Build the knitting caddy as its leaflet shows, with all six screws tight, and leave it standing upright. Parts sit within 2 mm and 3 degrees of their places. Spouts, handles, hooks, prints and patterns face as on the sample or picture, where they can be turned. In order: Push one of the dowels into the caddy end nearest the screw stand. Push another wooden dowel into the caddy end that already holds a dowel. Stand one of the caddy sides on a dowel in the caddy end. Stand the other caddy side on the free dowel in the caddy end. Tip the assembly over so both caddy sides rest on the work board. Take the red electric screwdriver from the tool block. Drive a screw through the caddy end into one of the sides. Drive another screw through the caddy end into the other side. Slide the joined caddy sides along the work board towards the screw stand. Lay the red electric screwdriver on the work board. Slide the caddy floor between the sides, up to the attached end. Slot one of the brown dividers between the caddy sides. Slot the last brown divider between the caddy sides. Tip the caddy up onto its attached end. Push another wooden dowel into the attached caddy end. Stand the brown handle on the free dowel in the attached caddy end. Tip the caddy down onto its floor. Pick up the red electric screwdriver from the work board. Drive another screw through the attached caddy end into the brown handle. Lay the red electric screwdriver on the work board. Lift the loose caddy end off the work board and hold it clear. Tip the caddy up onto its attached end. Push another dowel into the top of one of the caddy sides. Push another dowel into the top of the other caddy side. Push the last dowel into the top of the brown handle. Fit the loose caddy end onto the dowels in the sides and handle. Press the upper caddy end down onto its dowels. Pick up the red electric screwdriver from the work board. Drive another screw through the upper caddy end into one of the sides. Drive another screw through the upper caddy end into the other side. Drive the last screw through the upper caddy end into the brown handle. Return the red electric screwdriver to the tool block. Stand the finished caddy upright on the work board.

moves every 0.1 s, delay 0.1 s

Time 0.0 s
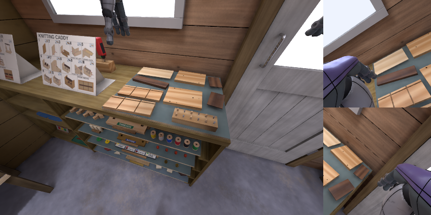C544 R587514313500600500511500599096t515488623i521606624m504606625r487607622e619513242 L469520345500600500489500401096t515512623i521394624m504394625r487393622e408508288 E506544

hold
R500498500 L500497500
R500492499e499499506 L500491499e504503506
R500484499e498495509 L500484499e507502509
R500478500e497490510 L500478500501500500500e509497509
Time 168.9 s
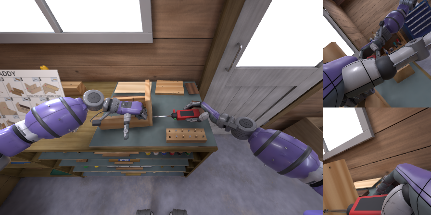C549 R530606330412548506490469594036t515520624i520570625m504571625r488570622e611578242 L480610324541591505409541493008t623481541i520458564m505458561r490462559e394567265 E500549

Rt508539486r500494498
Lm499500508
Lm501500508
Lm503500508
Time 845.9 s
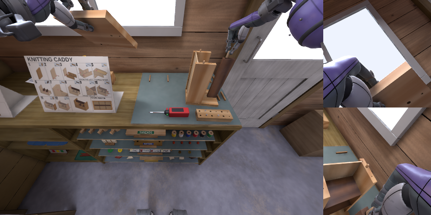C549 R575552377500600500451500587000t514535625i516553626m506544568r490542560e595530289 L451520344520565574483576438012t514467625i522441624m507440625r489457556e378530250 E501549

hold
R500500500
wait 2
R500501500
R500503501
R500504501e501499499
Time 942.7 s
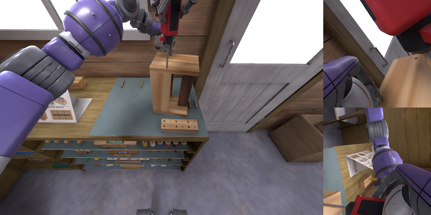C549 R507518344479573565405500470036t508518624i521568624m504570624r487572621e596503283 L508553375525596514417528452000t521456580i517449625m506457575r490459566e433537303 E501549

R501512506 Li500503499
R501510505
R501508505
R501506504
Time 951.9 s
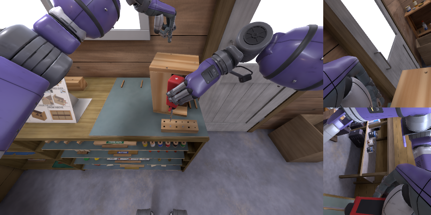C549 R514566318443575534445495417036t510519624i520569625m504571624r488572621e608534277 L508540375523597513416526452000t521457580i518455623m506457575r490459566e437529303 E501549

hold
hold
R500501499
R500503499
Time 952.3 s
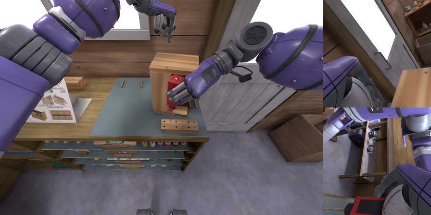C549 R514566318443575534445495417036t510519624i521569625m504570624r488572621e608535277 L508540375523597513416526452000t521457580i518455623m506457575r490459566e437529303 E501549

R500507499500499500500
R500509499
R500511499501499499500
R500513499501498499500
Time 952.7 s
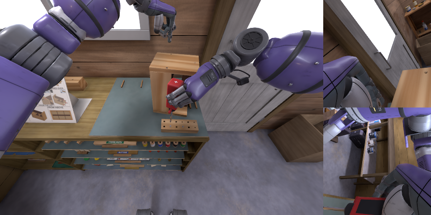C549 R514570317443575533446496416036t510519624i521569625m504570624r488572621e608536277 L508540375523597513416526452000t521457580i518455623m506457575r490459566e437529303 E501549

R500512498501498499500
R500511499
R500508499
R500504499
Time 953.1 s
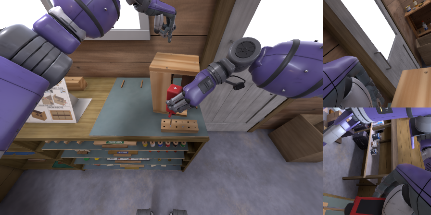C549 R514575317443575533447497415036t510519624i521569625m504570624r488572621e608538277 L508540375523597513416526452000t521457580i518455623m506457575r490459566e437529303 E501549

R500501499
R500500500
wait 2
R500500500
hold
R500502500
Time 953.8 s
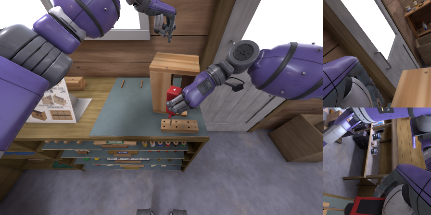C549 R514576317443575533447497415036t510519624i521569625m504570624r488572621e608539277 L508540375523597513416526452000t521457580i518455623m506457575r490459566e437529303 E501549

R500504500
R500505500
R500505500e500498501
R501504500500499499500
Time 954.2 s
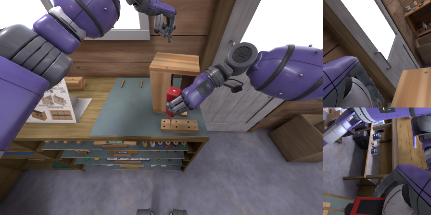C549 R513577317442575533447497415036t509519624i521568625m504570624r488573621e608539277 L508540375523597513416526452000t521457580i518455623m506457575r490459566e437529303 E501549

hold
R500500501
R500493501
R500485500
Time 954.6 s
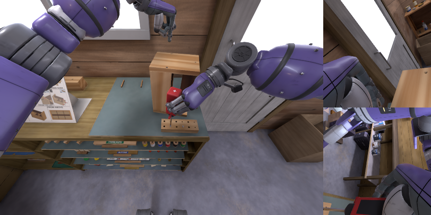C549 R514576317443575532448497415036t509519624i521568625m504571624r488573621e608537278 L508540375523597513416526452000t521457580i518455623m506457575r490459566e437528303 E501549

R500479500
R500479500
R500481500
R500486500
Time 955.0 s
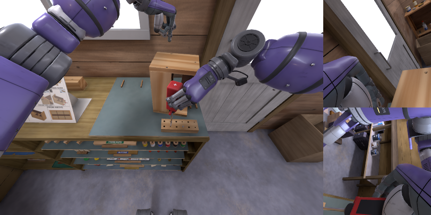C549 R514568317443576532448497415036t509519624i521568625m504571624r488573621e608535278 L508540375523597513416526452000t521457580i518455623m506457575r490459566e437528303 E501549

R500491499
R500495499
hold
hold
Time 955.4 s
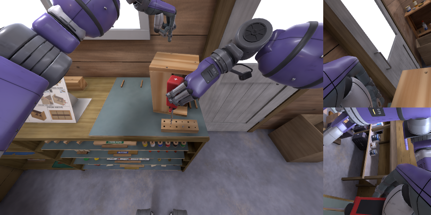C549 R514565317443576532448497415036t509519624i521568625m504571624r488573621e607534278 L508540375523597513416526452000t521457580i518455623m506457575r490459566e437528303 E501549

hold
L499500496500503500500
L498500490500506500500
L497500483500511500500
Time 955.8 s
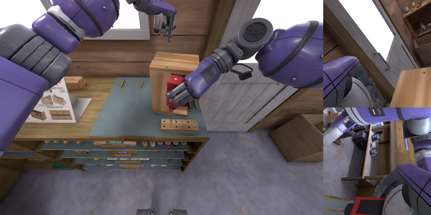C549 R514565317443575532448497415036t509519624i521568625m504571624r488573621e607534278 L507540373523597512414526455000t521457580i518455623m506457575r490459566e436529303 E501549

L497500477500515500500
L496500472500517500500
L496500470500519500500e491504498
L496501471500519500500e492503498
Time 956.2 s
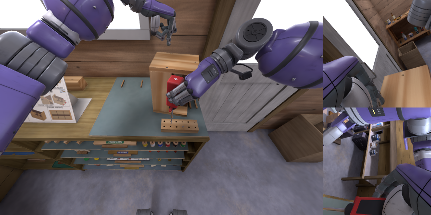C549 R514565317443575532448497415036t509519624i521568625m504571624r488573621e607534278 L506540361525597507406526477000t521457580i518455623m506457575r490459566e432532302 E501549

L497503473499518500500
L497511477499515500500
L498518483499511500500
L498520491
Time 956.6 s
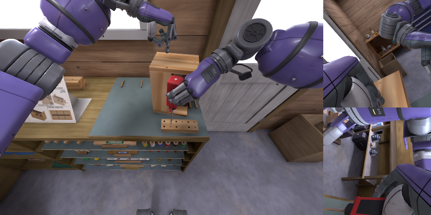C549 R514565317443575532448497415036t509519624i521568625m504571624r488573621e607534278 L505544351526597500403526498000t521457580i518455623m506457575r490459566e429536301 E501549

L500516497500502500500
L500511499
hold
hold
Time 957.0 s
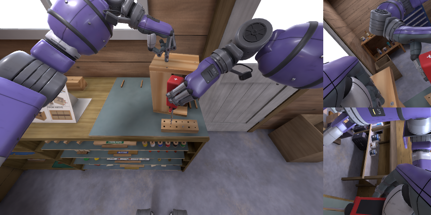C549 R514565317443575532448497415036t509519624i521568625m504571624r488573621e607534278 L505549350526596500404526500000t521457580i518455623m506457575r490459566e428539301 E501549

hold
R502492502500501500500
R505482505500502501500
R508469509501504501500e501484498
R511459511500505500500
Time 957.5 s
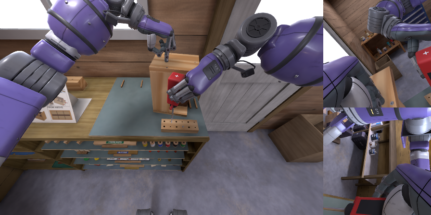C549 R515560318443575534446497416036t509519624i521568625m504571624r488573621e608531277 L505549350526597500403526500000t521457580i518455623m506457575r490459566e429539301 E501549

R513452512500506500500
R513449513500506500500
R513447514500506500500e496477501
R513447514500506500500e494475503
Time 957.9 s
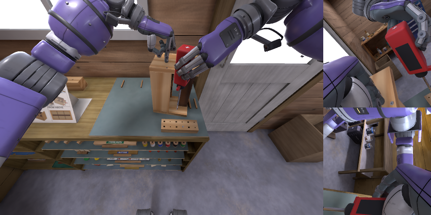C549 R521540324446575539439497421036t509519624i521568625m504571624r488573621e607523278 L505549351526597500403526500000t521457580i518455623m506457575r490459566e428539301 E501549

R513447514500506500500e492478503
R513448514500506500500e489477505
R513447515501506500500e488474503
R514448515501506500500e486474503
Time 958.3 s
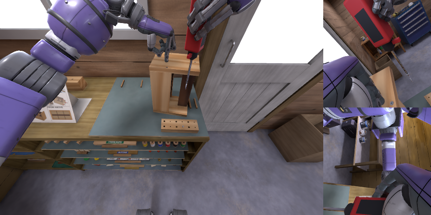C549 R526517331450575543432497426036t509519624i521568625m504570624r488573621e602512279 L505549350526597500403526500000t521457580i518455623m506457575r490459566e429539301 E501549

R513449514500507500500t505538488e483474504
R513447514500507501500e479472505
R513448513500506500500e474470505
R512449512501507500500e471468504
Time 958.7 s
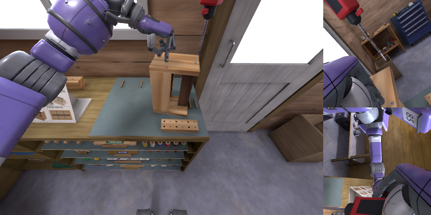C549 R533494337454575547426496433036t510519624i521568625m504570624r488572621e593499282 L505549350526597500403526500000t521457580i518455623m506457575r490459566e429539301 E501549

R508455509501508500500e473470500
R504464509500510500500
R493483516500511500500
R483500526501512500500
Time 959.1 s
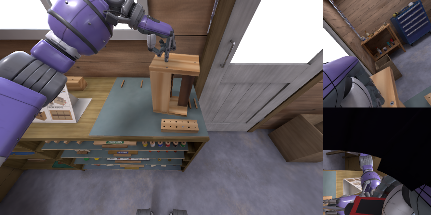C549 R535477342460575552418496443036t510519624i521568625m504570624r488572621e582489282 L505549350526597500403526500000t521457580i518455623m506457575r490459566e429539301 E501549

R476513535501513500500
R472520539501513500500
R470525539500513500500
R468527538500513500500e483507511
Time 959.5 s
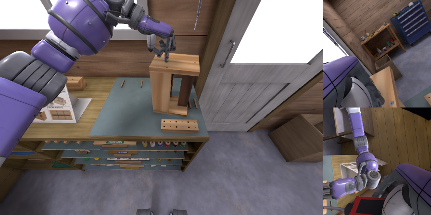C549 R525484357471575559409497459036t510519624i521568625m504570624r488572621e575492288 L505549350526597500403526500000t521457580i518455623m506457575r490459566e428539301 E501549

R469528535501512501500
R472528531501511501500
R480528523501508500500
R487526514501505500500
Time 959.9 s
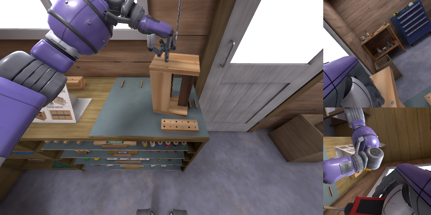C549 R513496371481575563403496475036t510519624i521568625m504570624r488572621e569495292 L505549350526597500403526500000t521457580i518455623m506457575r490459566e429539301 E501549

R494520506
R499513501
hold
R500501500t503538488
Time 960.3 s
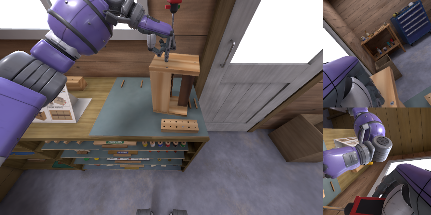C549 R511503374483575564402496478036t511519624i521568625m504570624r488572621e572499293 L505549350526597500403526500000t521457580i518455623m506457575r490459566e428539301 E501549

hold
L500500500
R500500499
R500502499 L500502500
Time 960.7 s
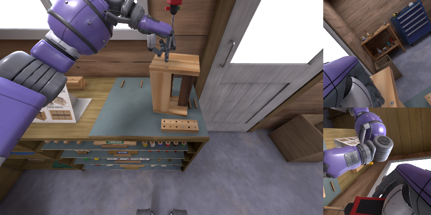C549 R511504374483575564403496478036t510519624i521568625m504570624r488572621e572499293 L505549350526597500403526500000t521457580i518455623m506457575r490459566e429539301 E501549

R501506499500499499500 L500504500
R501508500500499498500 L500507500
R500507500500499498500 L500509500
R500504499 L499510500
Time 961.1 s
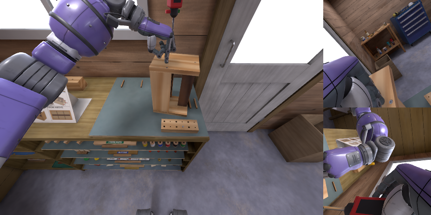C549 R511506374483575564403498477036t510519624i521568625m504570624r488572621e573500293 L505551350526597500403526500000t521457580i518455623m506457575r490459566e428541300 E501549

L499509499
L500509499
L500512500
L500513500
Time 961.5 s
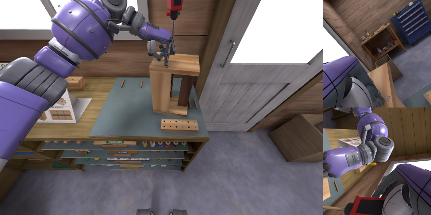C549 R511507374484575564403499477036t510519624i521568625m504570624r488572621e573501294 L505553351527596501404527500000t521457580i518456623m506457575r490459566e428542300 E501549

L500514500i499499501
L501515500i499498501
Li499496501
Li499494502
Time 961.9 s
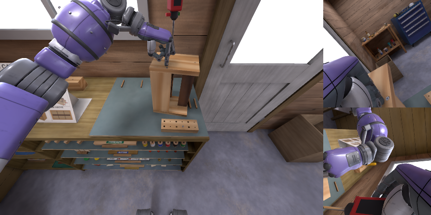C549 R511507374484575564403499477036t510519624i521568625m504570624r488572621e573501294 L505553351528596501404528500000t521456580i518455624m506457575r490459566e428542301 E501549

Li499495502
hold
Li498494502
R501499502t502538487i499480493
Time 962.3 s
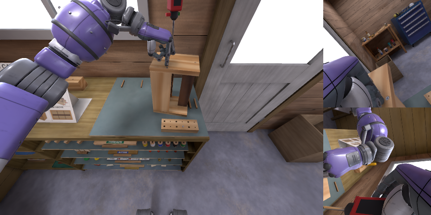C549 R511507374484575564403499477036t510519624i521568625m504570624r488572621e573501294 L505553351528596501404528500000t521456580i518454624m506457575r490459566e428542301 E501549

hold
R501500502 Li498493502
R501500502 Li498493502
Re500496498 Li498492502
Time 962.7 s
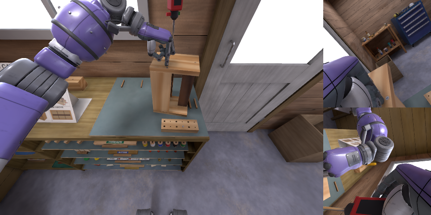C549 R511507374484575564403499477036t510519624i521568625m504570624r488572621e573501294 L505553351528596501404528500000t521456580i517454624m506457575r490459566e428542301 E501549

hold
hold
R499502502
Li498491503
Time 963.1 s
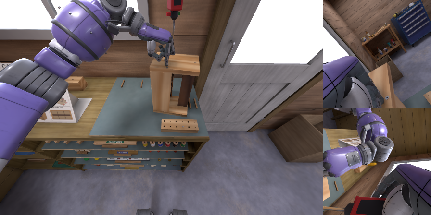C549 R511507374484575564403499477036t510519624i521568625m504570624r488572621e573500294 L504553351528596501404528500000t521456580i518454624m506457575r490459566e428543301 E501549

hold
hold
hold
R500502502 Li498491502
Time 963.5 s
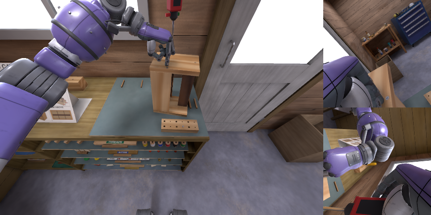C549 R511508374484575564403499477036t510519624i521568625m504570624r488572621e573500294 L504553351528596501404528500000t521456580i517453624m506457575r490459566e428542301 E501549

R500503501
R501504501 Li498490503
R501503502 Li497487504
R500503502 Li498492503
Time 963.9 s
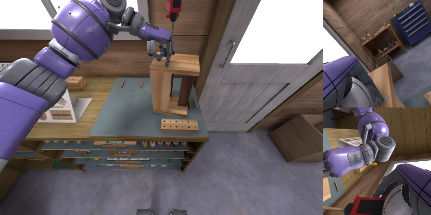C549 R511509374484575564403499477036t510519624i521568625m504570624r488572621e574501294 L504553351528596501404528500000t521456580i517453624m506457575r490459566e428542301 E501549

R500503501 Li498491503
Li498492502
hold
hold
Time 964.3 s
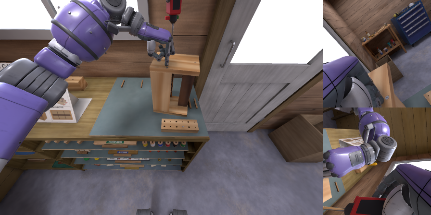C549 R510510374484575564403499477036t510519624i521568625m504570624r488572621e574501294 L504553351528596501404528500000t521456580i517453624m506457575r490459566e428542300 E501549

hold
R501501502 Li498490503
R501502502
R501504502
R502506502
